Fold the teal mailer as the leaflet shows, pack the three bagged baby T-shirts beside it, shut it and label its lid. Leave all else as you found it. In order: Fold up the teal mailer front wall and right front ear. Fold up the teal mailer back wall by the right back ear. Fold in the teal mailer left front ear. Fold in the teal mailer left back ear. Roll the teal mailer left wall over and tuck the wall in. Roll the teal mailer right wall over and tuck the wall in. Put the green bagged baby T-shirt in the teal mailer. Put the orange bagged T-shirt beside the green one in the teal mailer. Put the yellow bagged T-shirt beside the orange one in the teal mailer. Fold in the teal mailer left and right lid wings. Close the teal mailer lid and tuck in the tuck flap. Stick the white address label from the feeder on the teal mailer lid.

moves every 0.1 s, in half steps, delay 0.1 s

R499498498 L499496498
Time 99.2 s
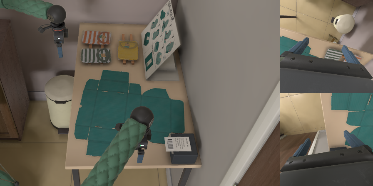C548 R525795438500600500486500599110e453757334 L422789583500600500486500599110e313757641

R499494498 L499494498
R499490498e505498512 L499490498e509486498
R499482498e505490512 L499482498e508480500
R497476497e506484510 L497474497e508472500
R496470499e506478510 L496470499e509464498
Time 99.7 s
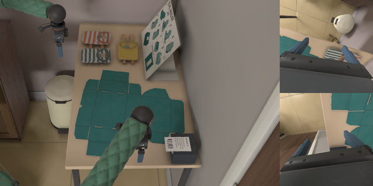C548 R525792438500600500486500599110e453754334 L423786583500600500486500599110e313754641

R499464498e505472512 L499464498e511458499
R499456498e505464512 L499456498e511454499
R499452498e505462512 L499450498e511452499
R499450498e505464514 L499448498e510454500
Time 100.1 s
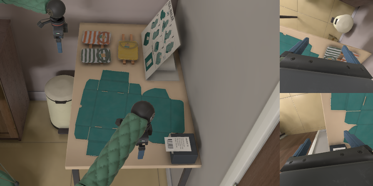C548 R525784438500600500486500599110e453746334 L422778583500600500486500599110e313745641

R499452498e505464514 L499452498e510454500
R498454500e505464512 L499454498e511452499
R498458500e505466512 L499456498e511454499
R499460498e505468512 L499460498e509454498
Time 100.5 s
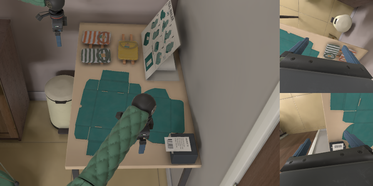C548 R525774438500600500486500599110e453737335 L422768583500600500486500599110e313736641

R499466498e505474512 L499466498e508460500
R499464498e505472512 L497462497e510460500
R499456498e505462512 L497456497e510452500
R497452497e505458512 L499450498e511448499
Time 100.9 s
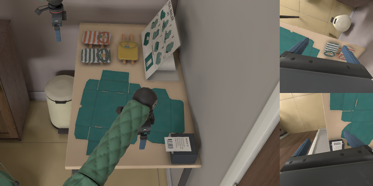C548 R525767438500600500486500599110e453731335 L422762583500600500486500599110e313731641

R497454497e505464512 L499452498e511450499
R499458498e505466512 L499456498e511452499
R499460498e505466512 L499458498e511454499
R499464498e505470512 L499464498e510458500
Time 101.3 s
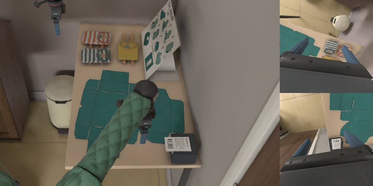C548 R525757438500600500486500599110e453720334 L423751583500600500486500599110e313719641

R499458498e507466512 L497458497e510454500
R497450497e505460514 L497452497e511448499
R497456497e505466514 L497456497e511454499
R497464497e507474514 L499462498e511460499
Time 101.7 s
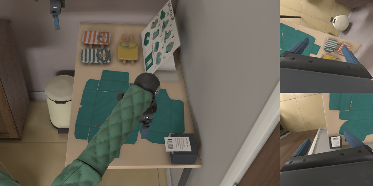C548 R525748438500600500486500599110e453711334 L422742583500600500486500599110e313711641

R498470500e507476514 L499468498e511462499
R498470500e507476514 L499468498e511462499
R499468498e507476512 L499468498e510464500
R499460498e507468512 L497460497e511456499
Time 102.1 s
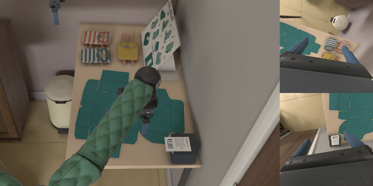C548 R525743438500600500486500599110e453706335 L423737583500600500486500599110e313706641

R497452497e505460514 L497452497e513446499
R497456497e505464514 L497454497e511450499
R499460496e507470514 L499460498e513456499
R499462498e507470514 L499460498e513456499
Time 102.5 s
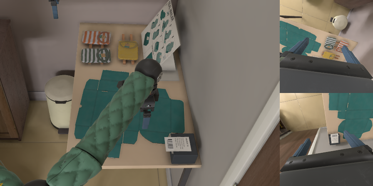C548 R525733438500600500486500599110e453696334 L422727583500600500486500599110e313696641

R499456498e507464514 L499456498e513450499
R497456497e505462514 L497456497e511450499
R497460497e505468514 L497458497e511454499
R497466497e507474514 L497464497e513460499
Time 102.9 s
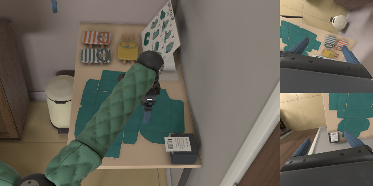C548 R525724438500600500486500599110e453687334 L422719583500600500486500599110e312687641

R499462498e507470514 L499462498e513456499
R499460498e507466514 L499458498e513452499
R499454498e507462514 L499454498e513448499
R497452497e507460514 L497452497e513446499
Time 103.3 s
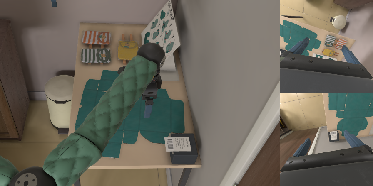C548 R525717438500600500486500599110e453679334 L423711583500600500486500599110e312679641

R497448497e507458514 L497448497e513444499
R497454497e507460514 L497452497e513446499
R499460498e507462514 L497458495e513448499
R499466498e507466514 L499464496e513450499
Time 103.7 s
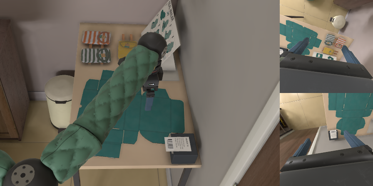C548 R525708438500600500486500599110e453672334 L422702583500600500486500599110e312671641

R499470498e507474514 L499472498e513458499
R497480495e507486514 L497480497e511472499
R497486497 L497486497e511480499
hold
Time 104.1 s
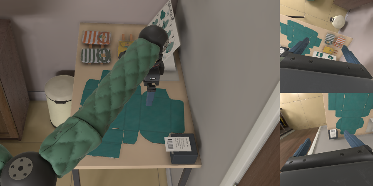C548 R525702438500600500486500599110e453665334 L422696583500600500486500599110e312664641

R499492498 L499492498
hold
hold
R497502497500500500460 L501500496500502500460
R493528504500502500460 L525530492500516500460
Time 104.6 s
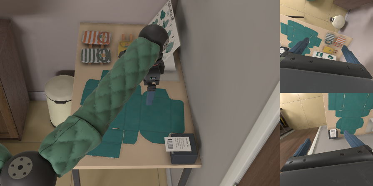C548 R525702438500600500486500599110e453665334 L423696583500600500486500599110e312664641

R489560512500504500460 L552562488500532500460
R488576514500504500460 L567574488500538500460
R488580514502504500460e509538515 L569576488500540498460
R486574513502504499460 L565576487500540498460
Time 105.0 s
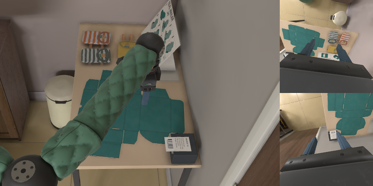C548 R523713440500600499488501599054e454670335 L432707581499600500505500600064e321660640

R484572515500504498467 L561574486500538498460e582476485
R484572515500506500500 L561574486500538498476e587478482
R484574515 L565576487500540498500e592480479
R486574513500504500500 L564576489500540498500e592490477
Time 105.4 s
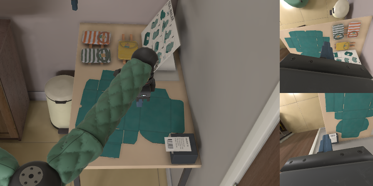C548 R520732445500600500492500600000e455679336 L449727579499600500538500593000e339655637

R486578515500504500500 L567576488500540498500e595492474
R488574516502504499500 L567574488500538498500e595500472
R486576515502504499500 L567576488500540498500e598508469
R486574513500506500500 L565576487500540498500e597514466
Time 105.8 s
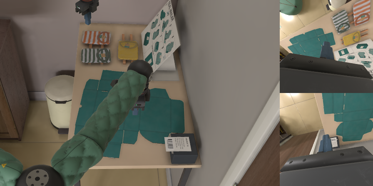C548 R518748448500600500494500600000e455686337 L462743577500600500560500580000e352654633

R486574513 L565576487500540498500e598518462
R486572513500504498500 L564574489499538498500e596522460
R484576515500504498500 L565576487498538500500
R486576515500504500500 L567576488500540498500
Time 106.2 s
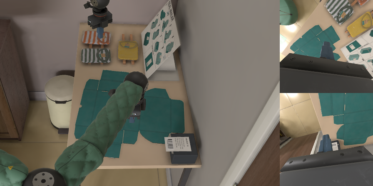C548 R516767452500600500498500600000e456696341 L478763575500600500583501555000e374659625

R488576516502506500500 L567576488500540498500
R486576515e504544534 L567576488500540498500e591548448
R486574515500504500500e504540536 L565576487500538498500e590550444
R486574513500504500500e503544538 L565574487500538498500e586558443
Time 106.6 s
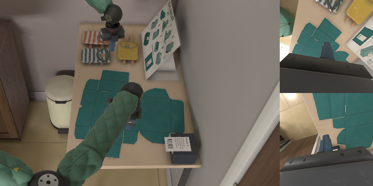C548 R513782455500600500502500600000e455703344 L491778573499600500595501532000e386665618

R488574514500504498500 L564574489500538498500e583568440
R488576514500506498500 L566576490500538498500e582572436
R491574512e499532529 L563576489500534498500e574576432
R494578509e497552538 L558580490500520498500e569582430
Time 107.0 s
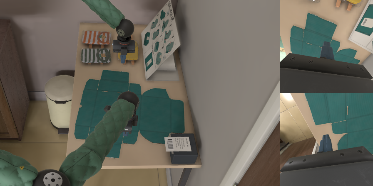C548 R511802459500600500506500600000e455712350 L508798570499600499600501500000e405680605

R501572506e492558541 L551582492e564586431
R501578502e493556544 L539590493e555590429
R509572498e494548542 L524592496e544590437
R504556499e495540536 L509568498e531572450
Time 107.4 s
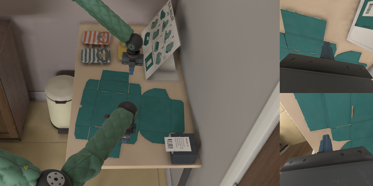C548 R511817461500600500506500600000e454720354 L517815569499600499600501494000e412691596

R500532500 L502534499
R497520497 L498516500
R497516497 L494516499
R499512498 L498510500
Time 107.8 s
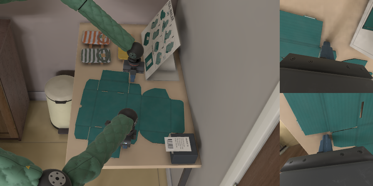C548 R512826461500600500506500600000e453725357 L519826569500600499600500494000e415699592

hold
hold
R489506495 L490504498
R479500495 L476498496
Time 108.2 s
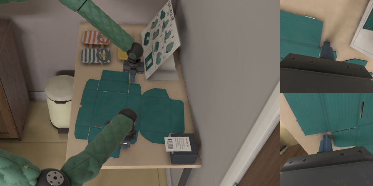C548 R512826461501600500506500600000e453725357 L519826569500600500600500494000e415700591

R463498493 L448496495
R449498489 L424496492e479492528
R443498488 L416496492e479492526
R447498489 L416498490500500502500e470508530
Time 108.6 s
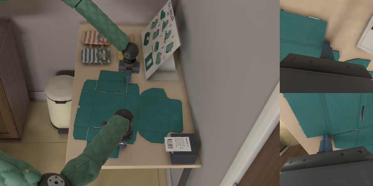C548 R507826460501600500506500600000e452725353 L511826568501600500600499494000e410695598

R455498489e495504495 L422498489e463522532
R459498490e497502495 L426498490
R459498490 L429498489
R459500490 L431498489
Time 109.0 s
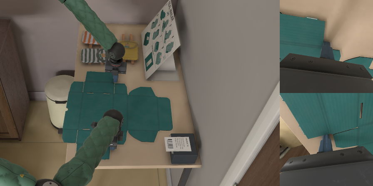C548 R497826458501600500506500600000e451725348 L494826566501600500600499494000e400694607

R473498493 L455496491
L483496496
R499498498
hold
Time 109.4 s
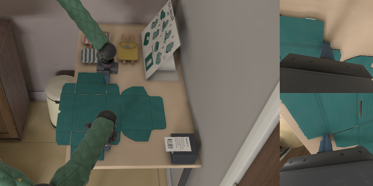C548 R491826457501600500506500600000e450725345 L485826565500600500600500494000e395693612

hold
hold
hold
L497494497
hold
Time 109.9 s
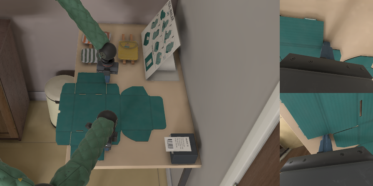C548 R492826457500600500506500600000e450725345 L485826565500600499600500494000e395693612

hold
R500470498 L497454495e505484497
R500442498502500499500 L492416492501500494528e491462510
R486434497510500492500 L470422480501498478500e452478537
